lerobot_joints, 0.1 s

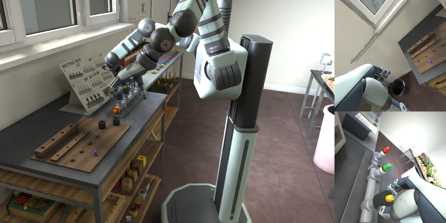R joints 113 2 8 72 63 -59 96, 475 -324 112, -1 0 -100, -80 -60 1, 28, tips 12 18 104, 20 60 105, 5 58 105, -9 36 47. L joints 160 -14 -62 125 -56 -16 -18, 407 353 344, 0 0 -100, -100 0 0, 81, tips 13 10 103, 18 -89 104, 3 -89 105, -11 -90 102. Torso joints 710. Base. Camera 349 1122 662, -7 -90 -43, -100 6 5
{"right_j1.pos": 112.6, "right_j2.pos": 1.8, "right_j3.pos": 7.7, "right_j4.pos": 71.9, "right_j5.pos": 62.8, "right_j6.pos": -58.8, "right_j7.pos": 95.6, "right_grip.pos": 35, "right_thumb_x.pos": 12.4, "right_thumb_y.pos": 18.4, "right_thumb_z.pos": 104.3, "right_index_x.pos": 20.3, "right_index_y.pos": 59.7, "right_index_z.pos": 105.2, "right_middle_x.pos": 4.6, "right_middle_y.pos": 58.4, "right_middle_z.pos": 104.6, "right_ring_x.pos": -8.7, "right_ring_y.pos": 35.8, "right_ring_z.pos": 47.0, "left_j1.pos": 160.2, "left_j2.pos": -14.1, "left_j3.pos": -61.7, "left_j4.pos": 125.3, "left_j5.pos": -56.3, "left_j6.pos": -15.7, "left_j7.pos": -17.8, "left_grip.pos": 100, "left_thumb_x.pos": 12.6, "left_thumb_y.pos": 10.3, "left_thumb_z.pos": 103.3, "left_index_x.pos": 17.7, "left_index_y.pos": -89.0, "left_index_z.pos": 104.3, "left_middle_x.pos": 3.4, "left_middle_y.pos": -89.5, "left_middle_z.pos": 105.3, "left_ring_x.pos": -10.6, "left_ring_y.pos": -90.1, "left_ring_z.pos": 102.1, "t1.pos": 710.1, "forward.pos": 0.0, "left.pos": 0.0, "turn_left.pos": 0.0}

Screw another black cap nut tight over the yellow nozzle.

{"right_j1.pos": 113.3, "right_j2.pos": 2.0, "right_j3.pos": 8.3, "right_j4.pos": 73.0, "right_j5.pos": 62.7, "right_j6.pos": -57.5, "right_j7.pos": 95.8, "right_grip.pos": 36, "right_thumb_x.pos": 12.4, "right_thumb_y.pos": 17.6, "right_thumb_z.pos": 104.3, "right_index_x.pos": 20.3, "right_index_y.pos": 60.7, "right_index_z.pos": 105.2, "right_middle_x.pos": 4.6, "right_middle_y.pos": 59.4, "right_middle_z.pos": 104.6, "right_ring_x.pos": -8.7, "right_ring_y.pos": 35.8, "right_ring_z.pos": 46.9, "left_j1.pos": 160.2, "left_j2.pos": -14.1, "left_j3.pos": -61.7, "left_j4.pos": 125.3, "left_j5.pos": -56.3, "left_j6.pos": -15.7, "left_j7.pos": -17.9, "left_grip.pos": 100, "left_thumb_x.pos": 12.6, "left_thumb_y.pos": 10.3, "left_thumb_z.pos": 103.3, "left_index_x.pos": 17.8, "left_index_y.pos": -89.0, "left_index_z.pos": 104.3, "left_middle_x.pos": 3.4, "left_middle_y.pos": -89.5, "left_middle_z.pos": 105.3, "left_ring_x.pos": -10.6, "left_ring_y.pos": -90.1, "left_ring_z.pos": 102.1, "t1.pos": 710.2, "forward.pos": 0.1, "left.pos": 0.1, "turn_left.pos": 0.0}
